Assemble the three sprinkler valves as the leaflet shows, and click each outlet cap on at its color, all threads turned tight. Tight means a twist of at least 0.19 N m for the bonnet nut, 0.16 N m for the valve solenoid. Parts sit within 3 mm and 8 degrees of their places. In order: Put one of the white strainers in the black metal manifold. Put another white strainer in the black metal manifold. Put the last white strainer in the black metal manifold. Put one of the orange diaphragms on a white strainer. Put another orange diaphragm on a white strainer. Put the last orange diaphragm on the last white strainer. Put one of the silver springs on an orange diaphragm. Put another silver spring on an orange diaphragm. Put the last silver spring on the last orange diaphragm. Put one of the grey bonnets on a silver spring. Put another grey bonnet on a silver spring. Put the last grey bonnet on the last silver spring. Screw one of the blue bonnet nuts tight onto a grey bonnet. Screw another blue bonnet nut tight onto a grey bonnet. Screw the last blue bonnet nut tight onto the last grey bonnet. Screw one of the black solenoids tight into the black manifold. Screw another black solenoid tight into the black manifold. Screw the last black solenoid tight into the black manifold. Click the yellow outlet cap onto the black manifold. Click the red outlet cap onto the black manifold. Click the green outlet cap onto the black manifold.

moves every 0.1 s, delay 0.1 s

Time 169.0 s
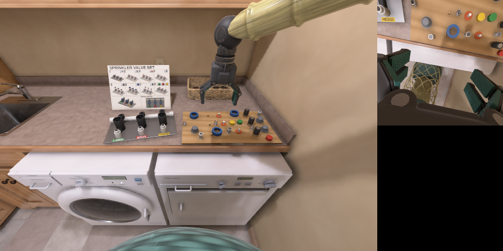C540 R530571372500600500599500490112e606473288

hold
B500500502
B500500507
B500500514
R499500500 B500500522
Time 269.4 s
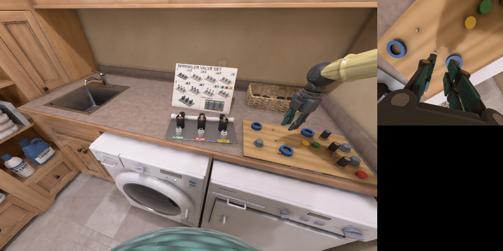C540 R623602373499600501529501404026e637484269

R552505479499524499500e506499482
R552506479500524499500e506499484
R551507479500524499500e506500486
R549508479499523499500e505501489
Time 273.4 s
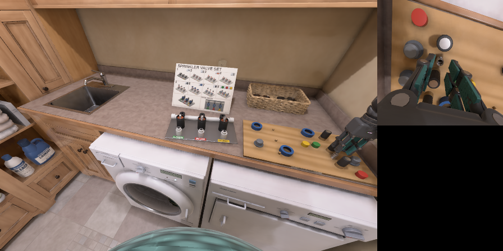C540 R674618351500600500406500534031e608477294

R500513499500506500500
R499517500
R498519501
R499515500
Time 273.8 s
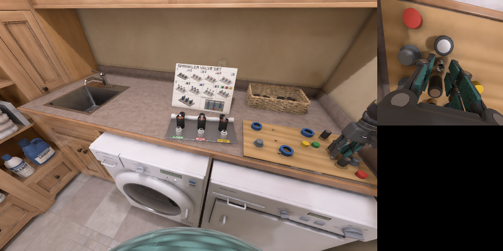C540 R674625351500600500408500540031e608480298

R500509499
R499504499
hold
hold
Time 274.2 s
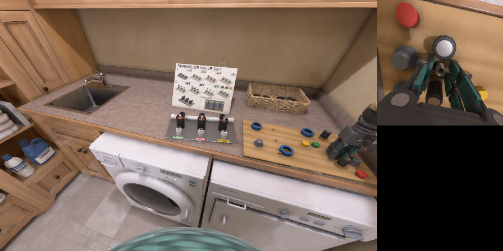C540 R674629351500600500408500540031e609483300

R500499500500500499469
hold
hold
hold
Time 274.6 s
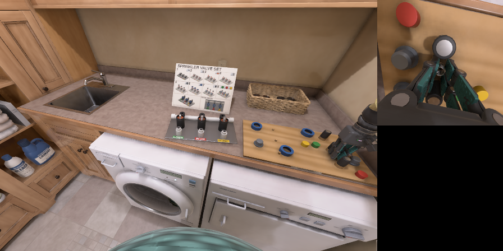C540 R674628351500600500408500540015e609483300

hold
hold
R499492500
R499483500
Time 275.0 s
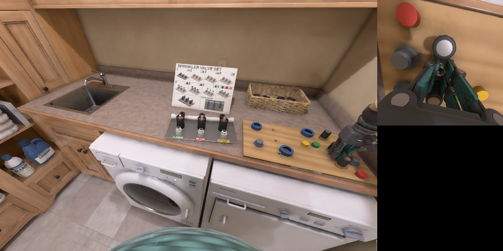C540 R674628351500600500408500540014e608482300

R499474499e493488489
R498470500
R494471501500498500500
R488475504499494500500
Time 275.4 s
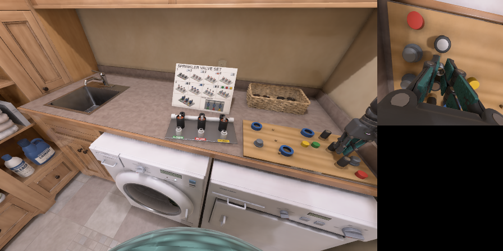C540 R673616351501600501408500539014e604476295

R475479508499487501500
R461481512500480501500e484485486
R453483514500475500500e483484485
R449485515500473500500e484486486
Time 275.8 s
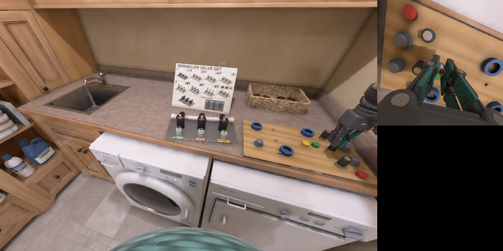C540 R661609355500600500402500518014e598472292

R447489517500472500500e485488489
R446491518500472501500e487490491
R447491518500472501500e489492492
R447492516500472501500e491493492
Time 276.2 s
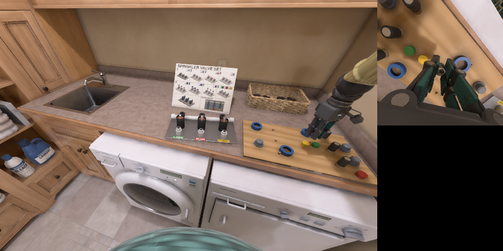C540 R635604363501600500404501471014e589465286

R446493516500472501500e492495494
R446493517500472501500e493496495
R447493517500472501500e494497497
R447493517500472501500e495498499
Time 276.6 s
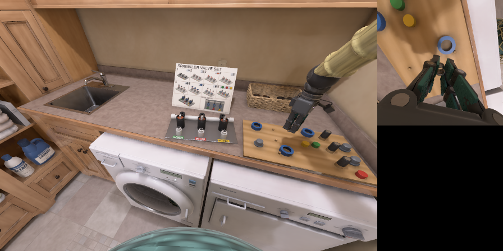C540 R615601369501600500422500438014e586464285

R447494517500472501500e496499501
R447495517500472501500e497501503
R447496517500471501500e497502506
R447496517500471501500e497503508
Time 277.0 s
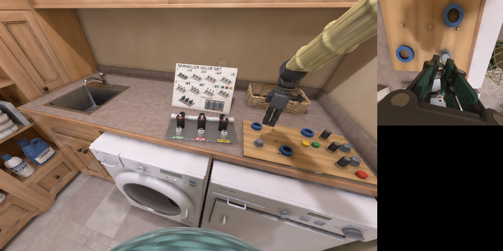C540 R589598378501600499460500409014e582463286

R446496517501472501500e497504510
R446497517501472501500e497506512
R447498517500472501500e496507514
R447498517500472501500e496509516
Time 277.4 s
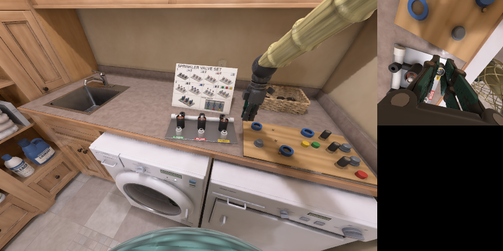C540 R569597385501600500496500400014e580465290

R446498517500472501500e495510518
R447499517500472501500e494511520
R447499516500472501500e493512521
R447500517500472501500e492513522
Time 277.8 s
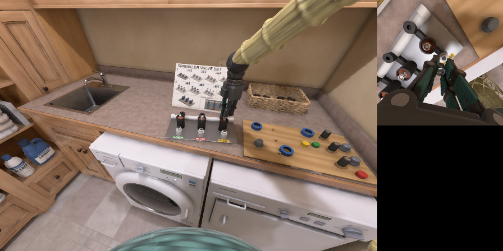C540 R543596393501600500543499410014e576470300

R447501517500472501500e490515524
R446501517501472501500e489517524
R446501517501471501500e487518525
R447502516500471501500e485519526
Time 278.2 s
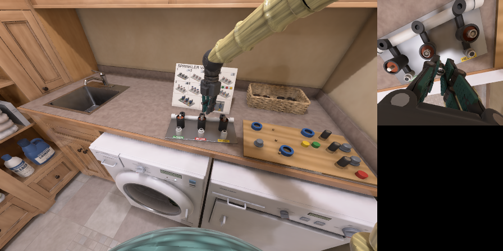C540 R523596400501600500573500432014e572475308

R448504516500473501500e484520526
R451505516501474501500e483522525
R456506514501477501500e483521522
R463508511500480500500e484519520
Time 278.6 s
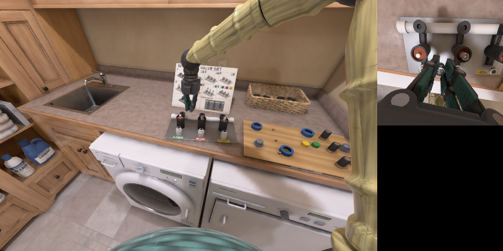C540 R499598407500600500595500470014e562486321

R471510509500485500500e487517517
R478511507501489501500
R488510504501493501500
R495507501
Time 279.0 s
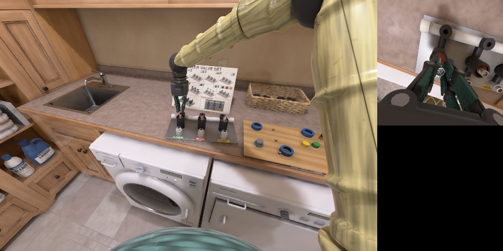C540 R489603410500600500599500487014e558492327

R498504499500499500500
hold
R500500500
hold
